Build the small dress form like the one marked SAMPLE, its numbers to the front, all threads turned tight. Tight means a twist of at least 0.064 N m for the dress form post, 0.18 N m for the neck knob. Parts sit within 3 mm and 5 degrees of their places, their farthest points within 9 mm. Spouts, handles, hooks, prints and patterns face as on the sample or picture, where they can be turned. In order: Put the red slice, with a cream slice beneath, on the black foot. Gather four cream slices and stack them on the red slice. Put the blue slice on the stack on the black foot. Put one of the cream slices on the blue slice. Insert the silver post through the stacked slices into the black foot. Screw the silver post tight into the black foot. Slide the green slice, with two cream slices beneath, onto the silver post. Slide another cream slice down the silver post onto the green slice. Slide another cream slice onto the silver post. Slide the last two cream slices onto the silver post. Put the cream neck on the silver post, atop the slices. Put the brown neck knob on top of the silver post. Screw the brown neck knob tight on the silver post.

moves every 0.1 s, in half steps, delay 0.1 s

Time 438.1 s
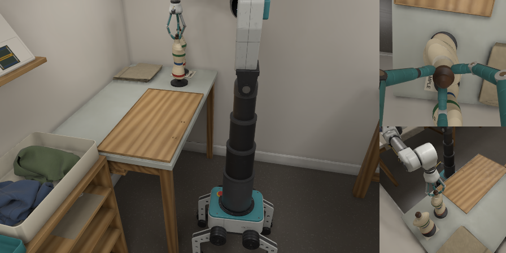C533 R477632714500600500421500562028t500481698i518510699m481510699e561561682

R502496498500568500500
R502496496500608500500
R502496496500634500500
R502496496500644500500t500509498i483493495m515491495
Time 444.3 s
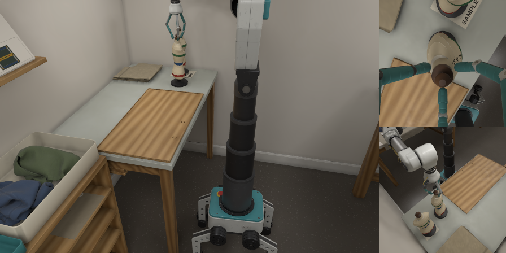C533 R477632714500600500599500486043t500472700i524514699m476514700e561561682

R502496496500352500500
R502496496500352502500
R502496496500352502500
R502496498500354500500
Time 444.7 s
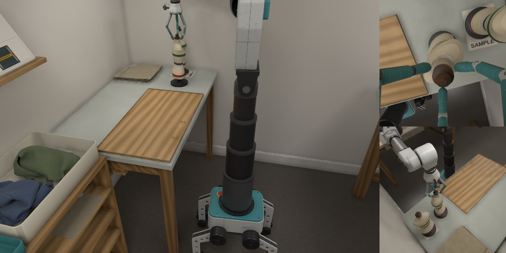C533 R477632714500600500577500564043t500472700i524514699m476514700e561561682

R502496498502354500500
R502498498502354500500
R502498496500352500500
R504496496500352500500
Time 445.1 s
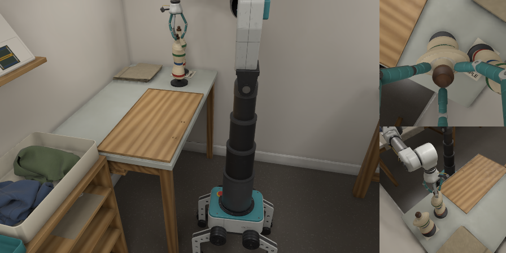C533 R477632714500600500506500600043t500472700i524514699m476514700e561561682

R504496496500352500500e496498502
R502496498500360500500
R502496498500398500500
hold
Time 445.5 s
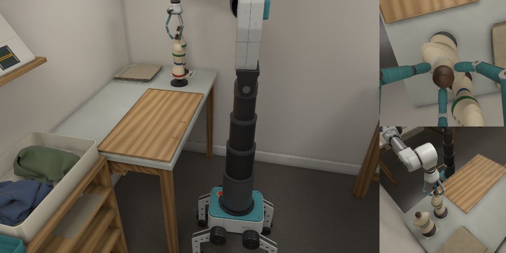C533 R477632714500600500432500573043t500472700i524514699m476514700e561560682

hold
Rt500503500i498499500m503498500
Rt500509500i493496500m508495500
Rt500512500i490494500m511494500
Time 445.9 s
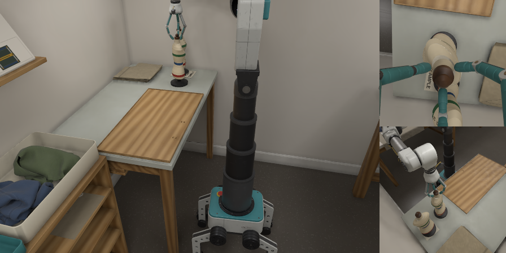C533 R477632714500600500421500561042t500473700i524514699m476514700e561560682

Rt500511500i490494500m510494500
Rt500505498i494497498m508495497
Rt500515493i480489491m521487490
Rt500525489i467481484m534480483
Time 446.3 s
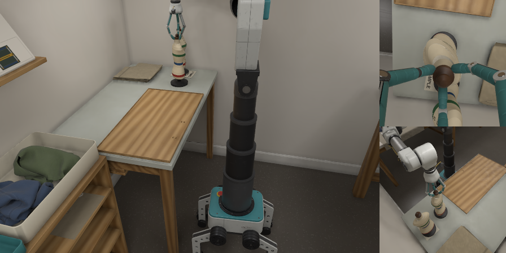C533 R477632714500600500421500561029t500480700i519511700m481511701e561560682

Rt500528489i464480483m537479482
R502496496500502500500i465481483
R502498496500514500500
R502500496500534500500
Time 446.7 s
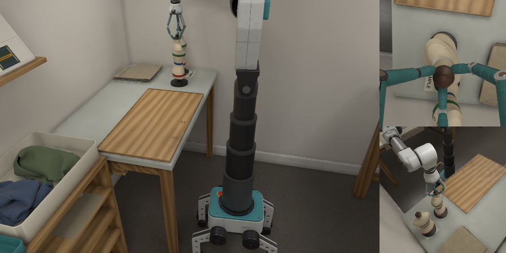C533 R477632714500600500422500563027t500481698i518510699m482510699e561560682

R502500496500568500500m536479482
R502500496500600500500
R502500496500622500500
R502500498500632500500
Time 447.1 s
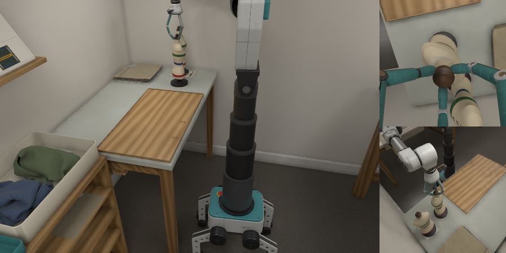C533 R477632714500600500460500591027t500482698i518510699m483510699e561561682

R502500498500636500500
R502500498500636500500
R502500498500638500500i464482483
R504500498500638500500
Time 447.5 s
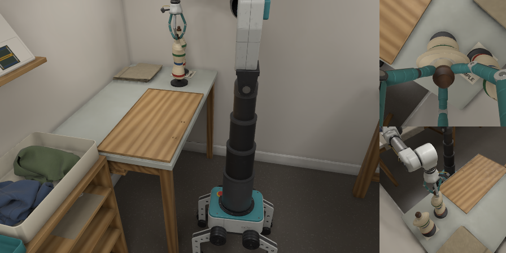C533 R477632714500600500534500594027t500482698i519510699m483511699e561561682

R504500498500638500500
R504500498500636500500
R504500498500636500500
R504500498500636500500t500526490i463484483m534478483
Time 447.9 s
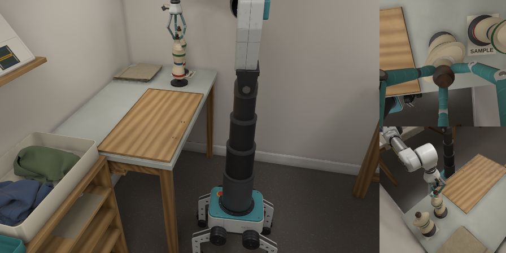C533 R477632714500600500590500544027t500481698i519509699m484511699e561561682

R504500498500638500500
R504500498500638500500
R504500498500638500500i462485483
R506500496500638500500
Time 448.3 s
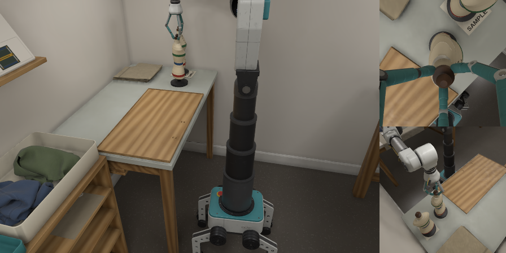C533 R476632714500600500595500469027t500481698i519509699m484511699e561561682

R506500496500638500500
R506500496500638500500
R506500496500638500500i461486483m533477483
R506500496500630500500
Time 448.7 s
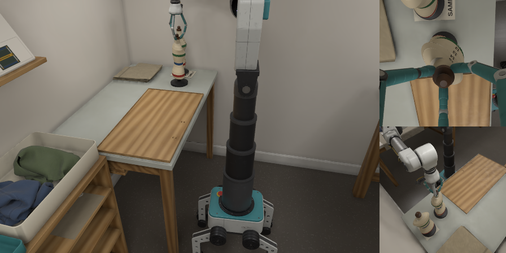C533 R476632714500600500555501417027t500481698i519509699m484511699e561561682

R504500496500594500500
R504500494500554500500
Ri461487483m533476483
hold
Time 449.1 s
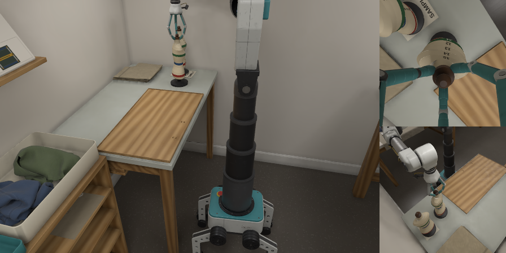C533 R477632714500600501508501400027t500481698i519509699m483511699e561561682

hold
Ri460488483
R504500494498522500500
R504500494498564500500
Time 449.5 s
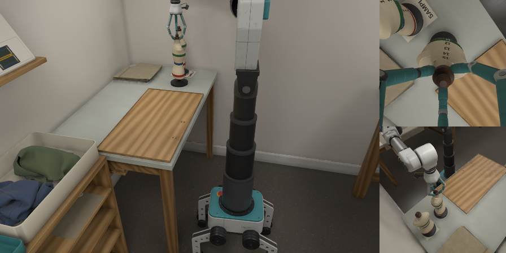C533 R477632714500600501504501400027t500481698i518509699m483510699e561561682

R504500494500578500500
R504500494500560500500
R504500494500532500500
hold
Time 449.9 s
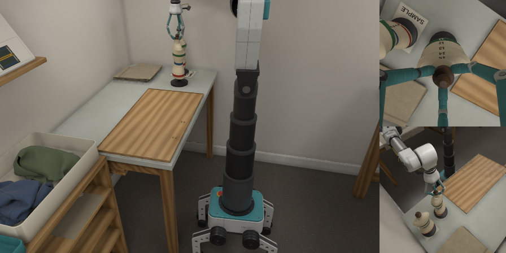C533 R477632714500600500471500404027t500481698i518509699m483510699e562561682

hold
hold
R502500494500544500500
R502500494500580500500i460489482
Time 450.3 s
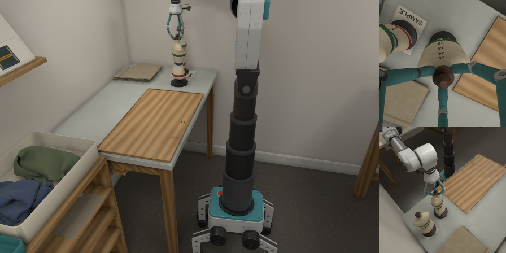C533 R477632714499600500465500406027t500481698i518509699m483510699e562561682

R502500494500578500500
R502500494500550500500
hold
hold
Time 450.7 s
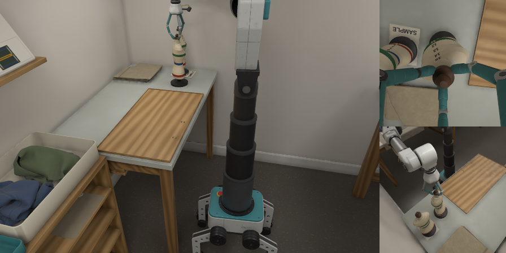C533 R477632714500600501436500423027t500481698i518510699m483510699e562561682

hold
Rm533475483
R502500494500524500500
R502500494500568500500
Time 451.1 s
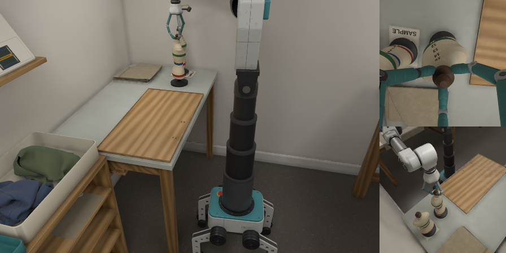C533 R477632714500600501433500426027t500481698i518510699m483510699e562561682

R502500494500584500500e494498502
R502500494498564500500
hold
hold
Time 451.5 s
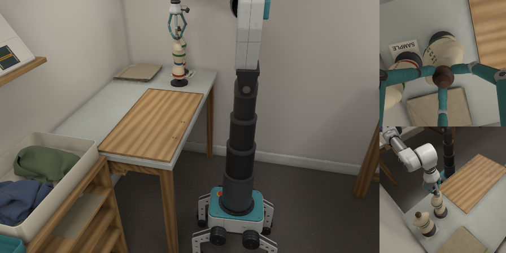C533 R477632714500600500411500454027t500481698i518510699m482510699e561560682

hold
R502500494500502500500
Rt500526491i459490482m534475482
hold
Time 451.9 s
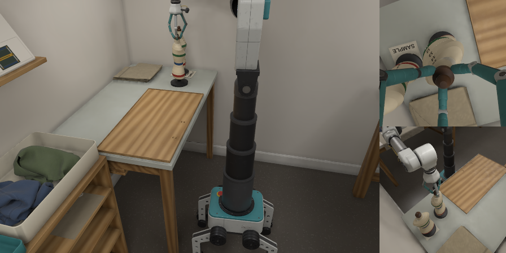C533 R477632714500600500410500456027t500481698i518510699m482510699e562560682

R500500494500506500500
R500500496500524500500
R500500496500546500500
R500500496500564500500
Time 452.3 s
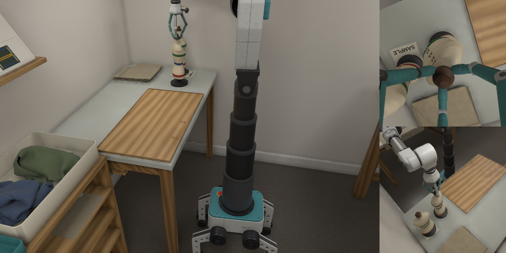C533 R477632714500600500408500462027t500481698i518510699m482510699e562560682

R500500494500570500500
R500500496500552500500
R502500496500530500500
hold
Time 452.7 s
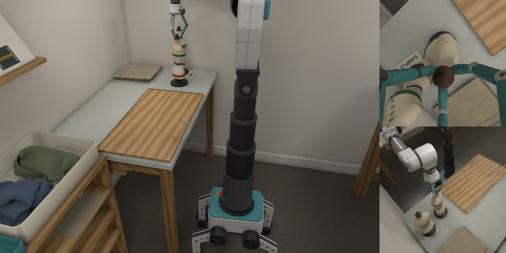C533 R477633714500600500400500495027t500481698i518510699m482510699e561560682

hold
hold
hold
R500500496500532500500
R500500496500558500500
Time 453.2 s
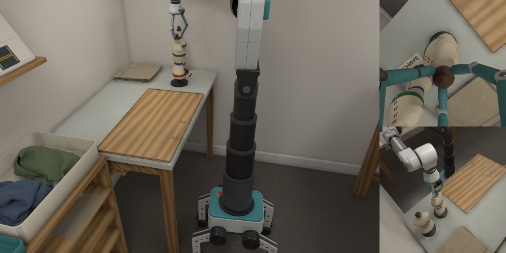C533 R477633714500600500400500497027t500482698i518510699m482510699e561560682

R500500496500556500500
hold
hold
hold
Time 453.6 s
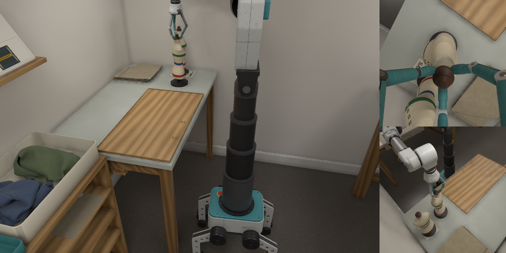C533 R477633714500600500403500523027t500482698i518510699m482511699e561560682

hold
hold
R502498496t500513496i479494493m518487493
R502496496500494500500t500501500i500500501m500500501
R500496496500458500500t500499500i500501500m499500500
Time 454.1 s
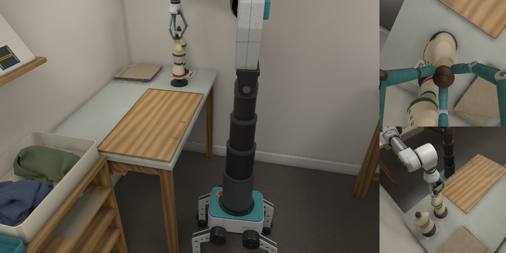C533 R477632714500600500403500523029t500481699i519510699m482512700e561560682

R500496496500414500500t500499500i501501500m499500500
R500498496500380500500t500498499i501501499m499501499
R502498496500366500500t500498500i502501500m499501500
R502496498500360500500t500495500i504502500m496502499
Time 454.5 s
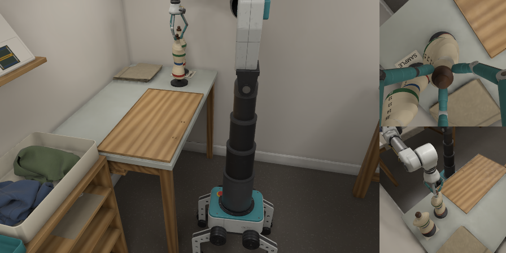C533 R477633714500600500405500468034t500477698i520512699m479513700e561560682

R504496498500366500500t500494501m496502500
R504496498500402500500t500496501
Ri501501500m499500500
R502496496
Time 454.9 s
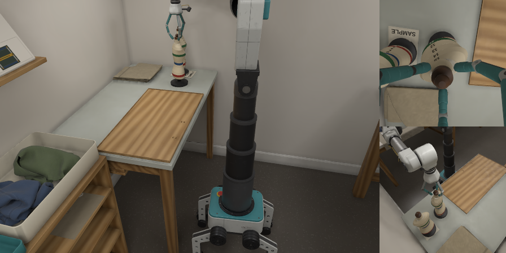C533 R477632714500600500440500420043t500472700i524513699m476514699e561560682

Rt500503500i498500501m502498500
Rt500508500i493496501m507496500
Rt500512500i490494500m510494500
Rt500512500i489494500m510494500
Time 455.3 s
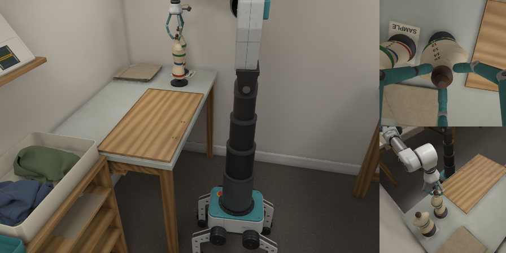C533 R477632714500600500442500418031t500478700i518511700m481511700e561561682

Rt500506498i494496498m506496498
Rt500516493i481488491m520488491
Rt500525489i470482484m531482484
Rt500520492i476486489m525486489
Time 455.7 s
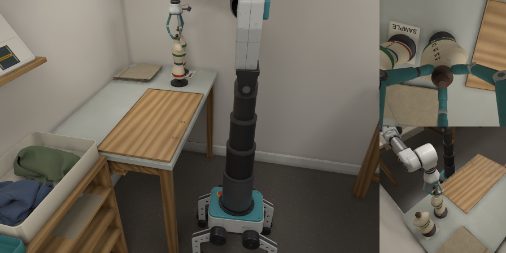C533 R477633714500600500442500419028t500479699i517510699m482510699e561561682

Rm523486490
R504498496502510500500t500519494
R502500496502526500500i477485490
R502500496500552500500
R502500496500572500500t500522492i472484488m526483488
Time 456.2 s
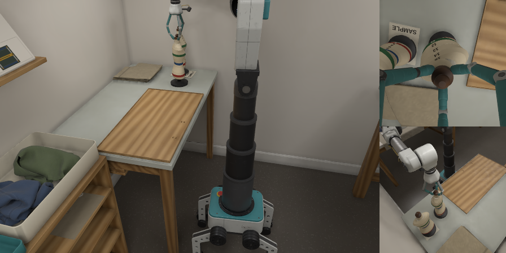C533 R477633714500600500436500423028t500479699i518509699m483511699e561561682

R502498496500560500500t500525491i468485486m528479486
R502498496500536500500t500528490i464486484m530475484
R502498496t500527490i462488484m527472484
Ri462490484m526470484
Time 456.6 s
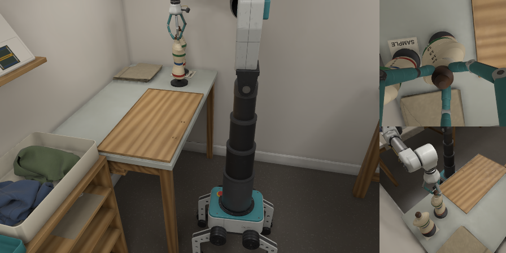C533 R477633714500600500416500446027t500480698i519505699m486515698e561561682

Ri461491484m525469484
hold
R502498496500488500500i461492484m525467484
R502498496500462500500
